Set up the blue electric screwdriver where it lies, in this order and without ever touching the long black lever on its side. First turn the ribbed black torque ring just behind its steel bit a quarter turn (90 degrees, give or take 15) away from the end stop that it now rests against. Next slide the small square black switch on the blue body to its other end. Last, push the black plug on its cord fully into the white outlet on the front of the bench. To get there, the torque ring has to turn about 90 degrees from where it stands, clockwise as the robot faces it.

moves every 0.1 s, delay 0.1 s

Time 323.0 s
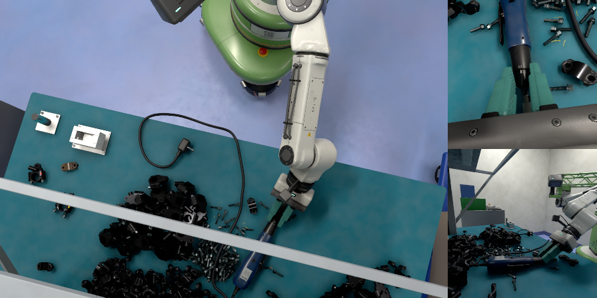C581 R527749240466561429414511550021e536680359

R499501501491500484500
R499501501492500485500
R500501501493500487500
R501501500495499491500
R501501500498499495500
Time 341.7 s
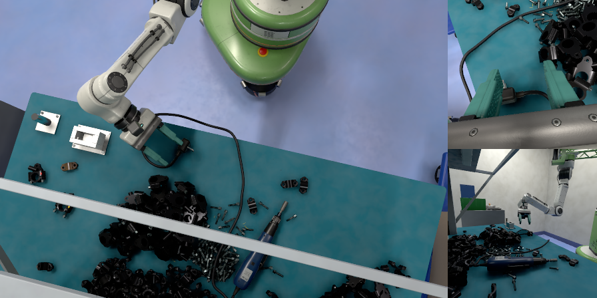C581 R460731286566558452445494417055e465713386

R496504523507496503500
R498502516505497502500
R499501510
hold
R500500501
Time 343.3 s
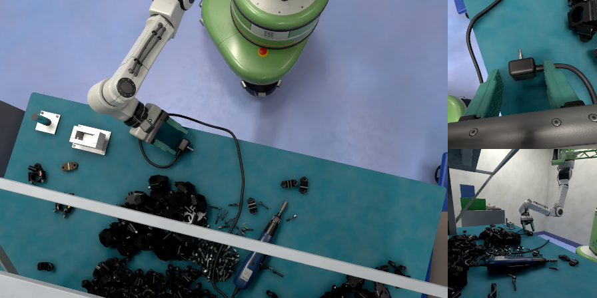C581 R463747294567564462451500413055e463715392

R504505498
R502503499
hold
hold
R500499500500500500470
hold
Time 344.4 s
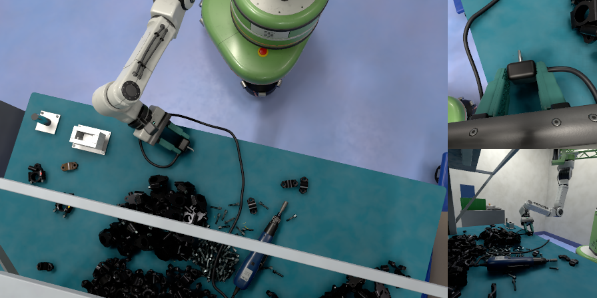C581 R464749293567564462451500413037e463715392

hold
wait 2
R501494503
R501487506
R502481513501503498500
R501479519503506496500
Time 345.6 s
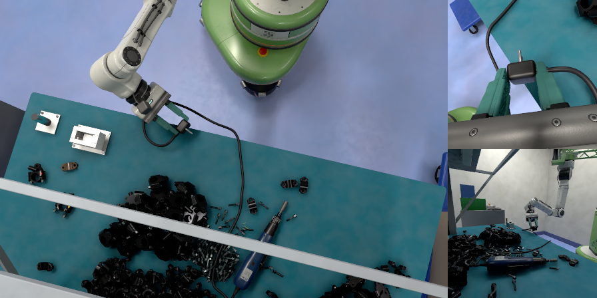C581 R464741306565562456436513424036e459718410

R498502525507514491500
R497502526507514492500
R497502526507514492500e490493541
R497502526507514492500
R498502525507514492500
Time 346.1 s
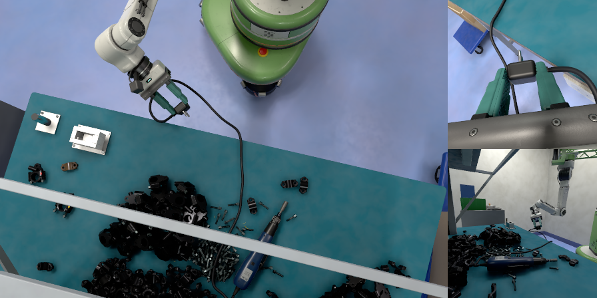C581 R463742321561558446422535448036e453715436

R498501521506511493500
R498501515504508495500
R499500508
R500500503501501499500
hold
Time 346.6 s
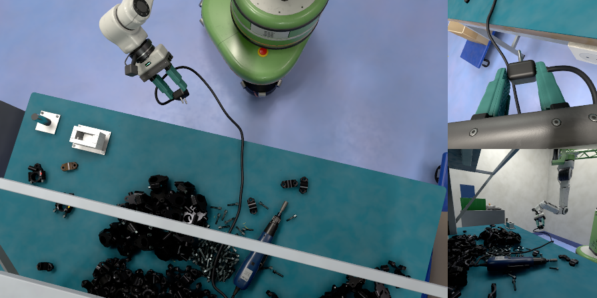C581 R462743329558557441418545464036e453712446

hold
hold
R499503500500502497500
R498507500501504493500
R496512500501506488500
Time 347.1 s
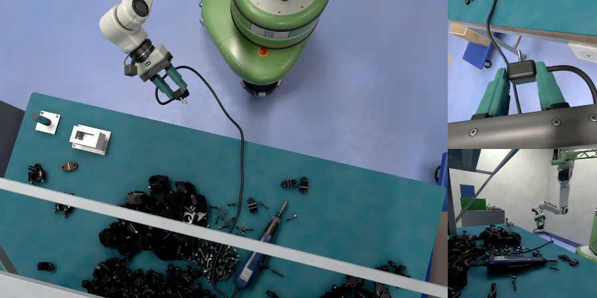C581 R462744329559555441420548465036e454712446

R495515499501508485500
R494517500502509484500
R494517500502509484500e502500500
R494517500502509483500
R494517500502509483500
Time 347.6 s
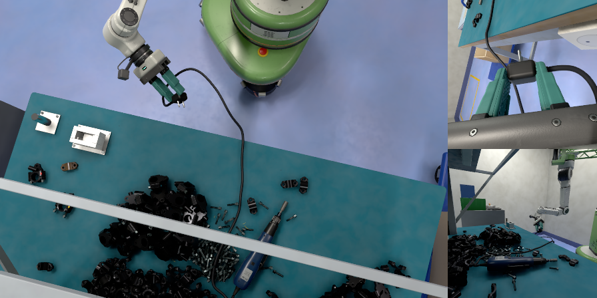C581 R459752329563540433432570478036e456712446

R493517499501509483500
R494517498501509484500
R493517498502509484500
R493517498502508483500
R492517497501508483500
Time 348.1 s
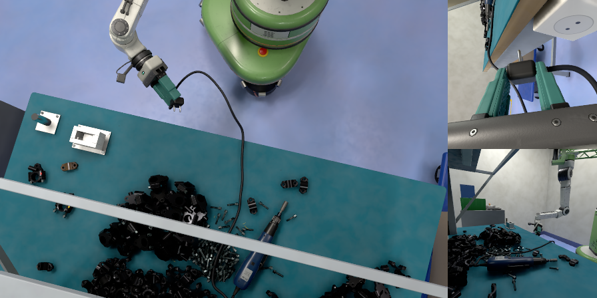C581 R456762328561523424454588490036e458714443

R493517496501509483500
R492517495502509484500
R492518494502508484500
R491517493502508483500
R491517494502509484500
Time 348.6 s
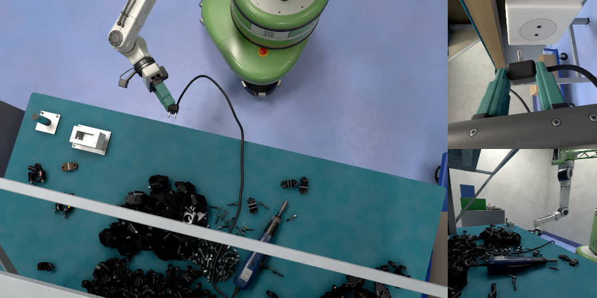C581 R451772325552506415485599498036e460717432

R493514495502507487500
R495511496501505490500
hold
hold
hold
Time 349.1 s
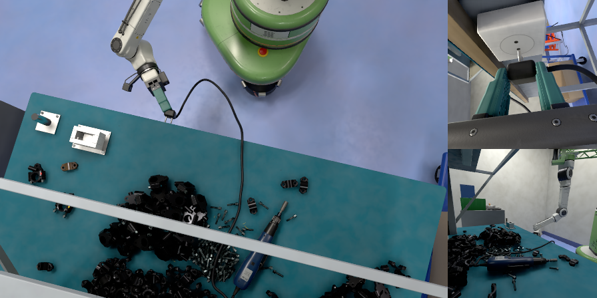C581 R448776323545500411500600500036e460717426

R500500500
hold
hold
R499498498
R499498495500500499500
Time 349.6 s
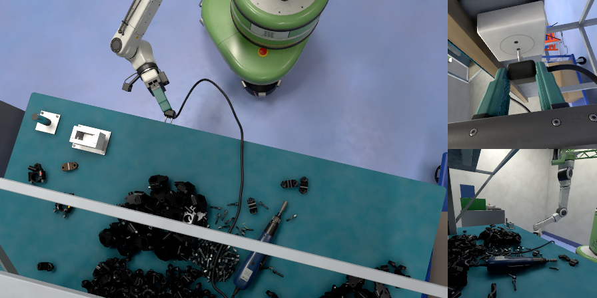C581 R448777323545500411500600500036e460717426

R498498492
R498499491
R498500491
R498500491500501500500
R499499489
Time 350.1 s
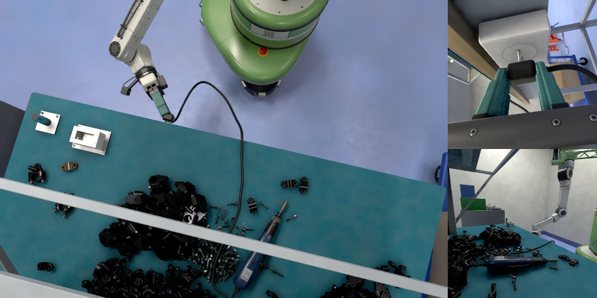C581 R447776320545499411500600500036e459718423

R500500490
R499500488501501500500
R499500487
R499500488
R499500486
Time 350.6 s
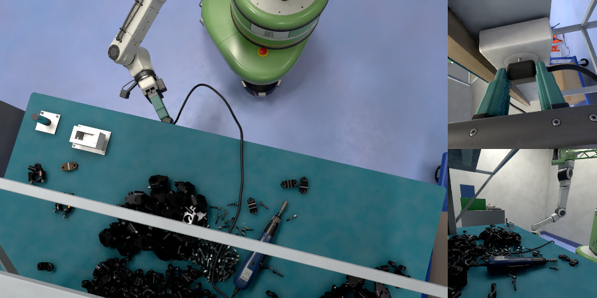C581 R446776317545499411501600499036e459718420

R499499485
R499499484502503500500
R499499483
R499500482501504501500
R499500482500504501500
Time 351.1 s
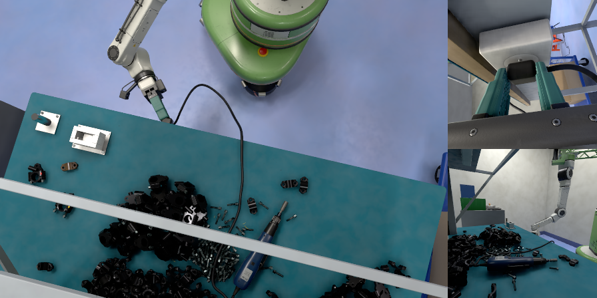C581 R446776317545499411501600500036e458718419

R499500482
hold
R499500484501502501500
R500500484
R500499484501503500500
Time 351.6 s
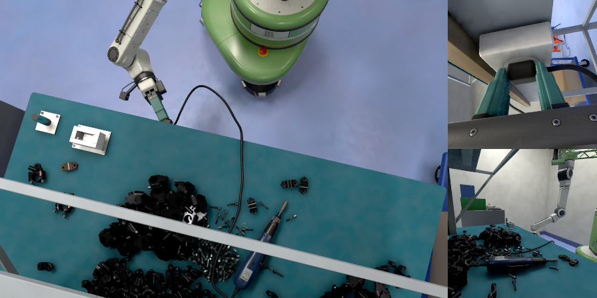C581 R446776316545499411500600499036e458718418

R500499484501504500500
hold
R501499489
R502500493501502501500
R502500498501501501500
R502500501501500500500
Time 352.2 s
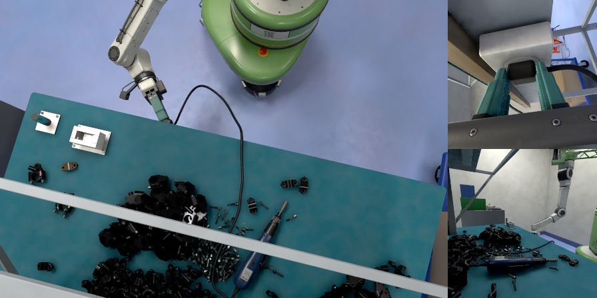C581 R446776316544500410500600500036e459718419

R503500502
R503500502500499500500
R502500502
R502500503
hold
R503500502500499500519
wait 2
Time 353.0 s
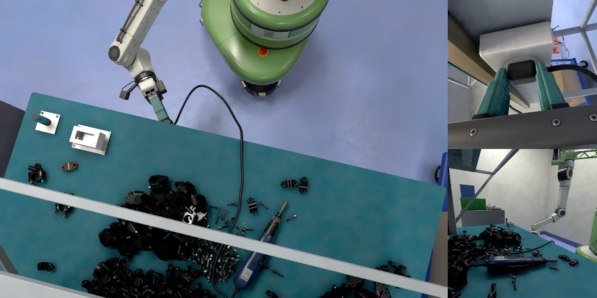C581 R446776316544500410500600500036e459718420

R501500502
hold
R500500500
R499500504
R496500510
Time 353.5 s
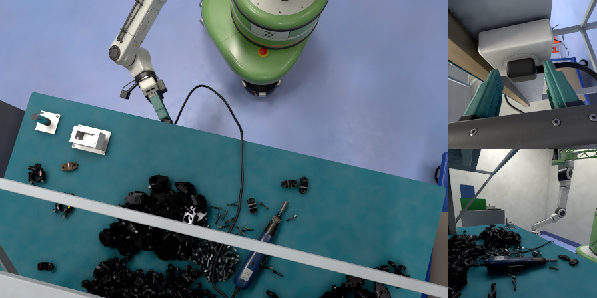C581 R447776317544500410500600500055e459718420

R492500521
R489500533e500498522
R489500538
R491499534
R495499522
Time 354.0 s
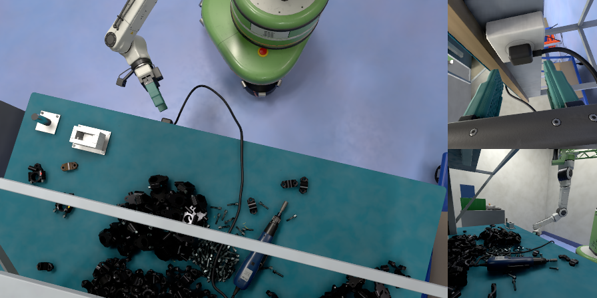C581 R442776331544500410500600500055e459717430

R498500510
hold
hold
hold
hold
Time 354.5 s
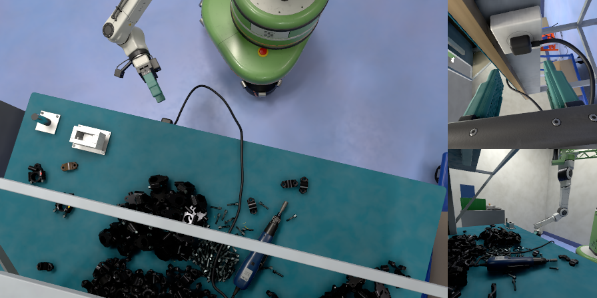C581 R441776335544500410500600500055e460717431

hold
hold
hold
hold
hold
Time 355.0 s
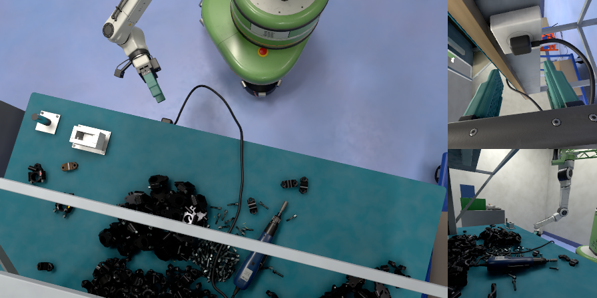C581 R441776335544500410500600500055e460717431

done
